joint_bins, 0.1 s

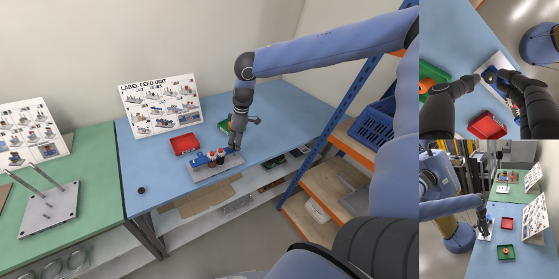R joints 116 53 -125 122 -71 6 13, 631 -330 107, 0 0 -100, -79 61 0, 34, tips 0 -29 176, 15 27 178, -15 27 178. Torso joints 705. Base. Camera 134 -33 674, 68 -22 -70, -32 -95 0

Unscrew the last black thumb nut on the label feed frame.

127 129 130 128 126 128 164 57 128 128 128 128 128 128 128 128 128 128 128 128 128
